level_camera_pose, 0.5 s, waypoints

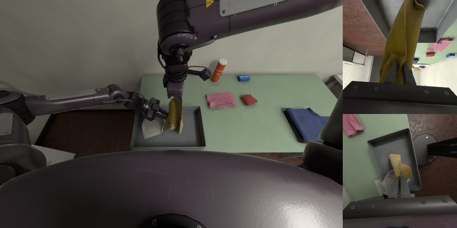R 25 385 274, 6 100 -1, -17 0 -98, 4. L -22 567 283, 81 57 -13, 17 0 99, 16. Base. Head 0 62. Camera 851, 0 88 47, 100 0 0
R506596319506600499483500402004 L495642321581557487517500599016 B500500500 E500500

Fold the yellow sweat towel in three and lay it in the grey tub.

R506596318506600499483500402006 L495642321581558486517500599016 B501500500
